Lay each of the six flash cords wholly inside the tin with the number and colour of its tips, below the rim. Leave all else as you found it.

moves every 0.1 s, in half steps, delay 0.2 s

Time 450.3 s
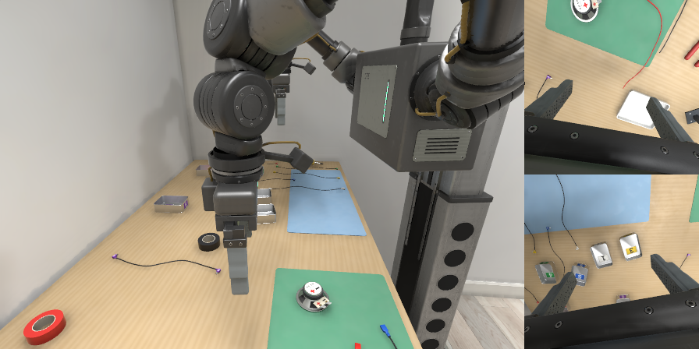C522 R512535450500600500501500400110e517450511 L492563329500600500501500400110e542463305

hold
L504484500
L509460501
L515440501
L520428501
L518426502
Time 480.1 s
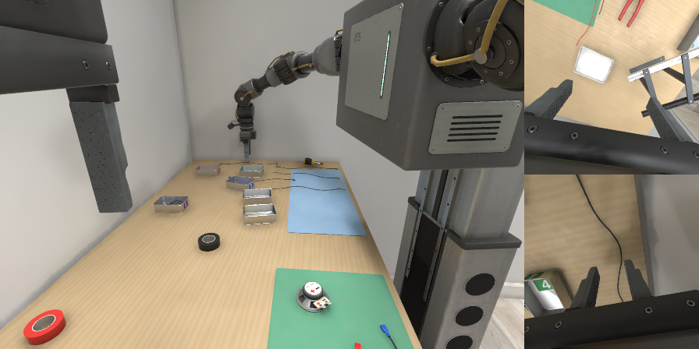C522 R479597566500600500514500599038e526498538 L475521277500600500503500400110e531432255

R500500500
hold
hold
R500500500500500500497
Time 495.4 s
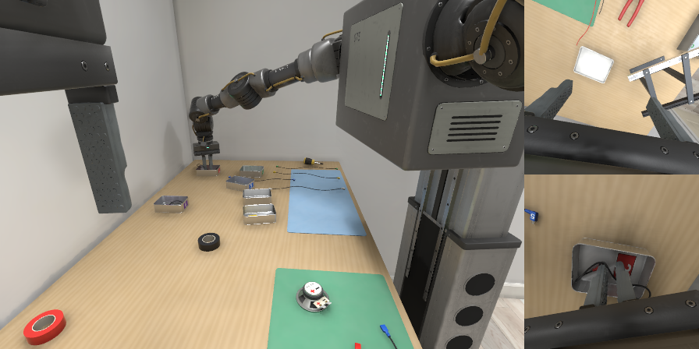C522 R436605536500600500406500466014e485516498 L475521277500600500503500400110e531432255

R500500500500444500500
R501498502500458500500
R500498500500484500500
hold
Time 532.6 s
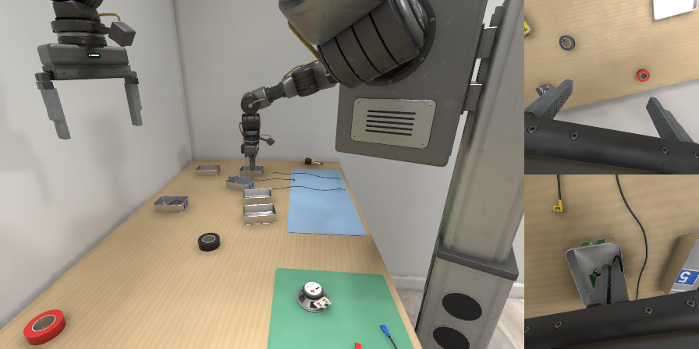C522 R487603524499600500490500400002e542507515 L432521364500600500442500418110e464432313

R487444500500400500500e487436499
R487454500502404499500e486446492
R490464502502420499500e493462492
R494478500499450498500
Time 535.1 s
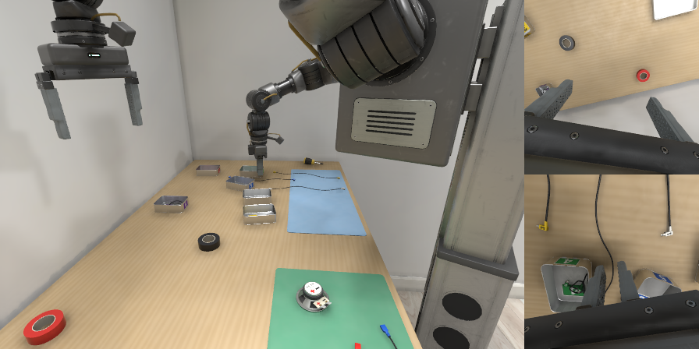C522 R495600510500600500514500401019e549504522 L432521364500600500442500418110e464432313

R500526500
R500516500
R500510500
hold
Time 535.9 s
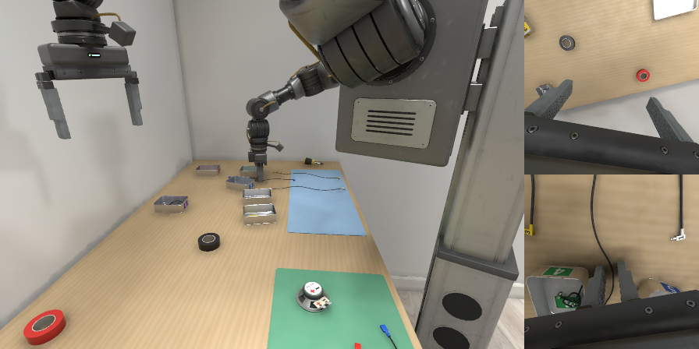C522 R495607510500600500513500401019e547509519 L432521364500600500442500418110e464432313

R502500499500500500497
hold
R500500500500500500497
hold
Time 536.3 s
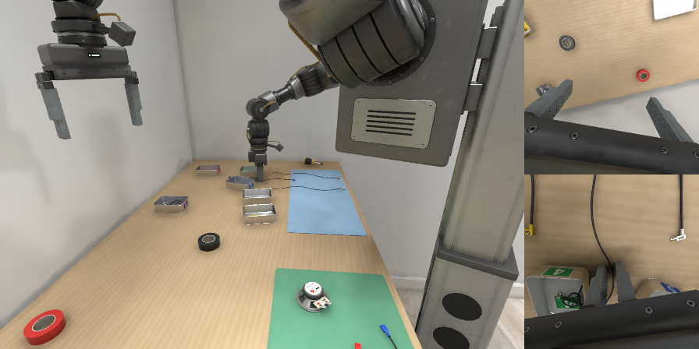C522 R495607510500600500513500401014e547509519 L432521364500600500442500418110e464432313

R500500500500500500497
hold
R500500500500500500497
hold
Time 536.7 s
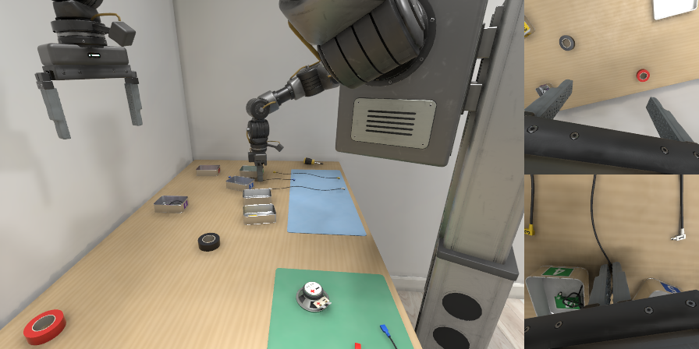C522 R495607510500600500513500401006e547509519 L432521364500600500442500418110e464432313

hold
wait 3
R500492500
R499482498
R497468497
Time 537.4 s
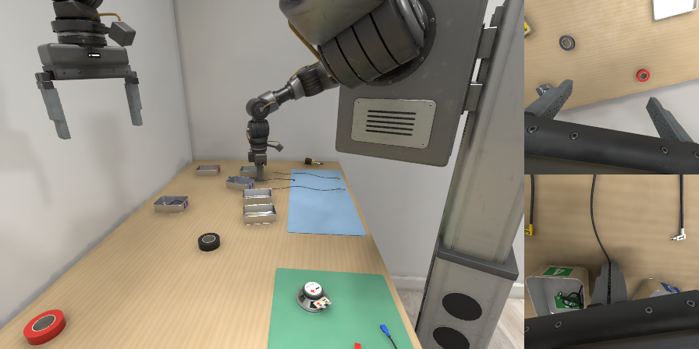C522 R495607510500600500513500401002e547509519 L432521364500600500442500418110e464432313

R497456497
R494442496
R493430494e498448507
R491420493500502500500e495432504
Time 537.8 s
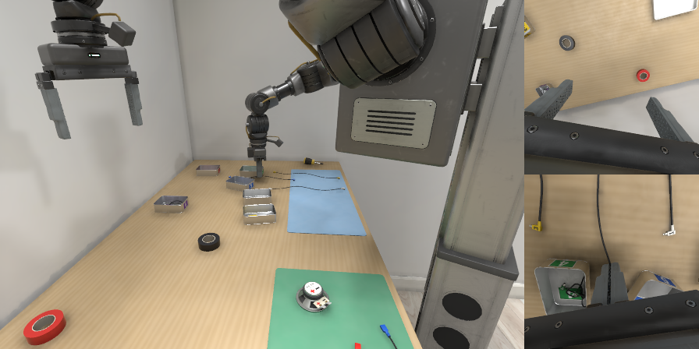C522 R495601509500600500513500401002e548505521 L432521364500600500442500418110e464432313

R490418491500506500500e493422498
R490420491500508500500e492422496
R490428491500510500500e492430490
R484436487500516500500e488446485
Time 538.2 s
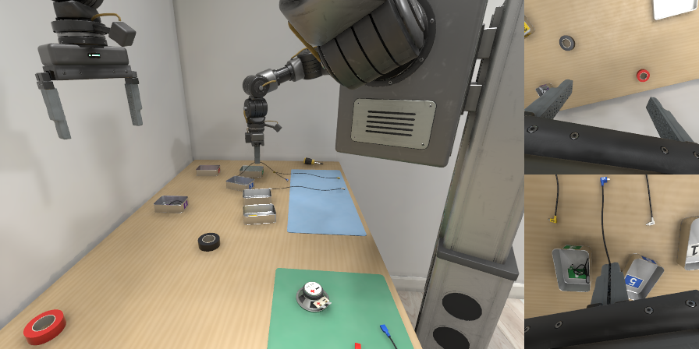C522 R493587508500600500512500401002e547491522 L432521364500600500442500418110e464432313

R480444482500524500500e484458480
R469452475500536500500e477462472
R463464469499546498500e467476463
R460474468500550500500e464490462
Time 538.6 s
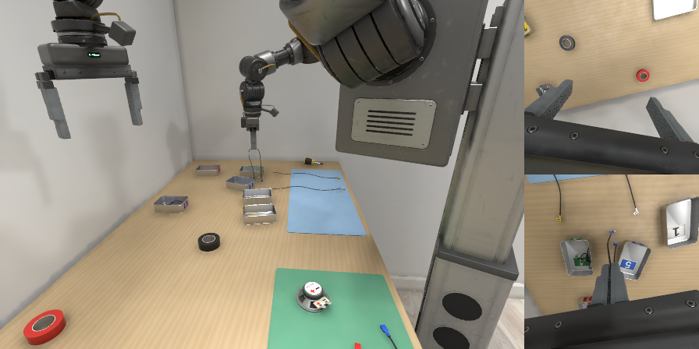C522 R489570505499600500499500400002e545479519 L432521364500600500442500418110e464432313

R458484469500552500500e468502465
R463492469500548500500e466502461
R468498471500542500500e471494464
R481498484501524502500e483494478
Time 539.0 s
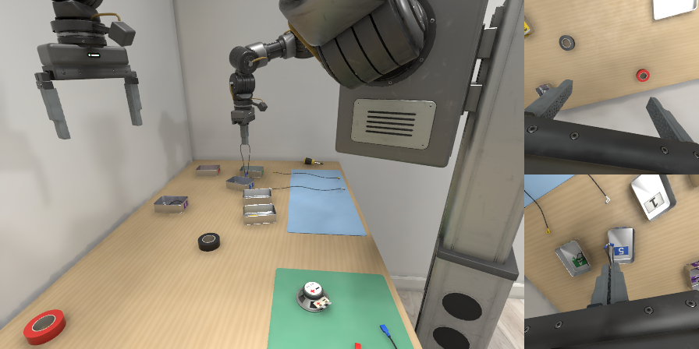C522 R481564498500600500463500407002e538476511 L432521363500600500442500418110e464432313

R493498494e495496493
hold
R501500502498500501500
hold
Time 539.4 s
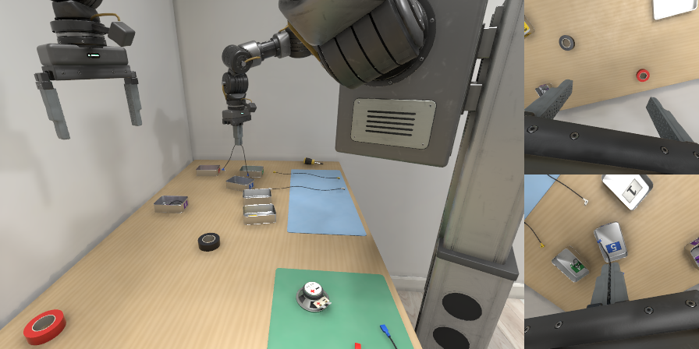C522 R476564494500600501445501416002e534475506 L432522363500600500442500418110e464432313

hold
hold
hold
hold
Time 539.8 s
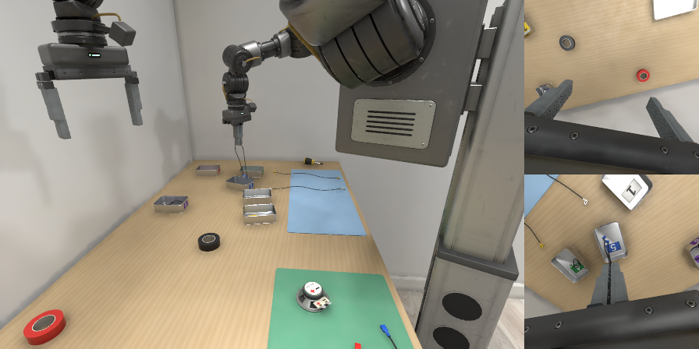C522 R476564494499600500445500416002e534475506 L432521364500600500442500418110e464432313

hold
hold
hold
hold
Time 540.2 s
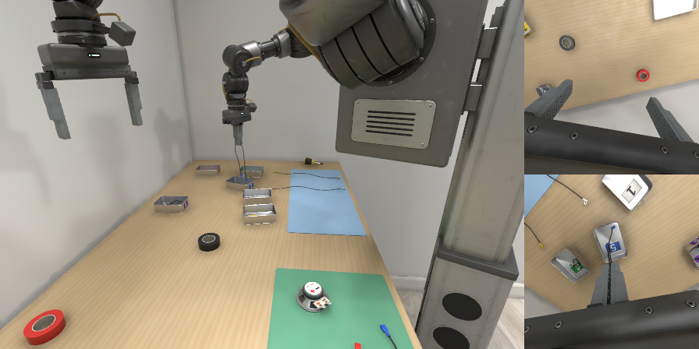C522 R476564494499600500445500416002e534475506 L432521364500600500442500418110e464432313

hold
hold
hold
hold
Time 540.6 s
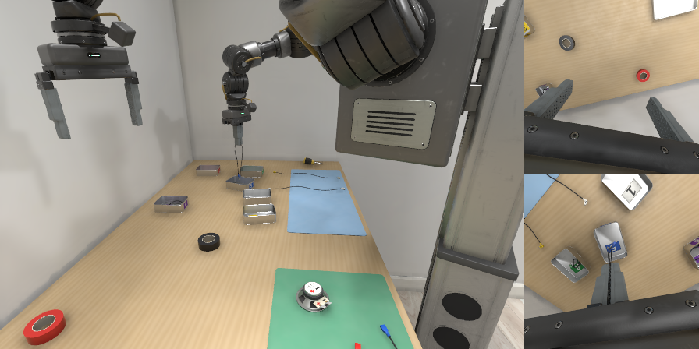C522 R476564494499600500445500416002e534475506 L432521364500600500442500418110e464432313

hold
hold
hold
hold
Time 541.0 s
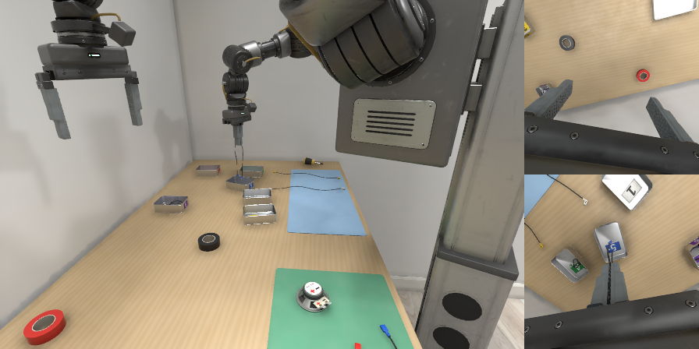C522 R476564494499600500445500416002e534475506 L432521364500600500442500418110e464432313

hold
hold
hold
hold
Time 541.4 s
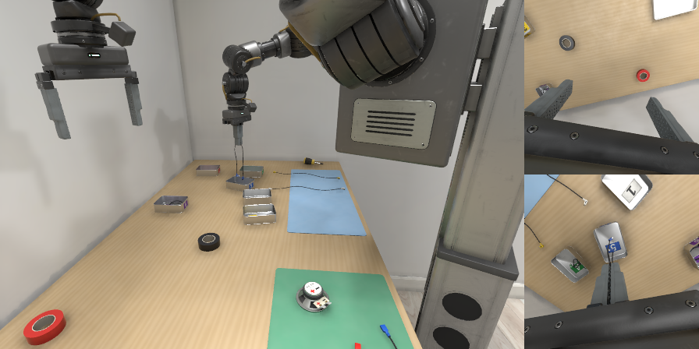C522 R476564494499600500445500416002e534475506 L432521364500600500442500418110e464432313

R501512502
R500524504
R498544507499500498500
R498558505499496498500
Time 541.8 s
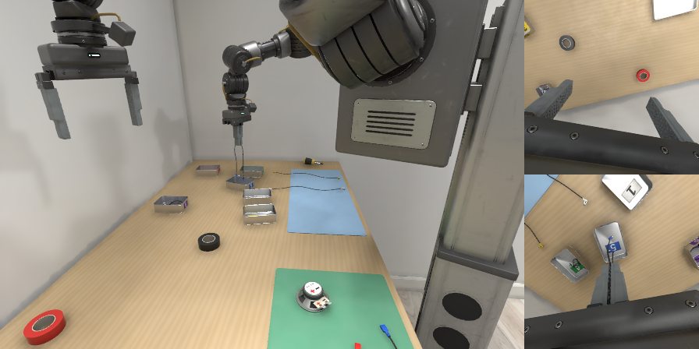C522 R476564494499600500445500416002e534476506 L432521364500600500442500418110e464432313

R499568503500482500500
R500566500500462500500
R501554497500438500500
R502540499501416502500e493502492
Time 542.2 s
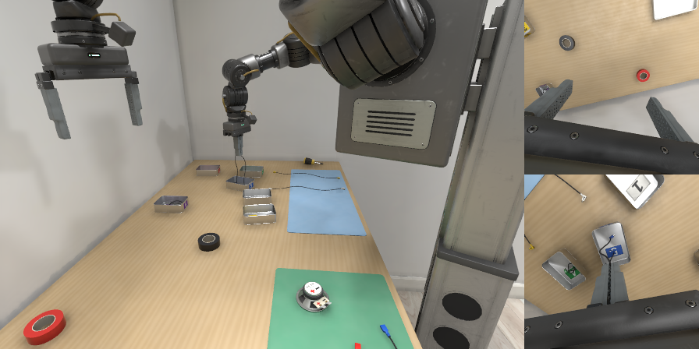C522 R476576495500600500450500413002e532483505 L432521364500600500442500418110e464432313

R500526500499402503500e494490489
R500516500500394500500e493500494
R500514500500390500500e495506498
R500516500501390502500e500512500
